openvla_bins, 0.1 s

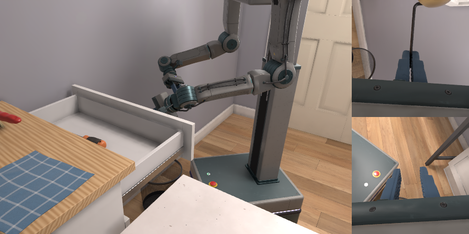R 23 -108 1466, 39 83 -41, -65 -7 -76, 30. L -113 -5 1193, -74 34 59, -43 -90 -3, 3. Camera 1312, 1 -89 -46

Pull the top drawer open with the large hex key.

128 128 128 128 128 128 70 138 122 140 131 130 131 0
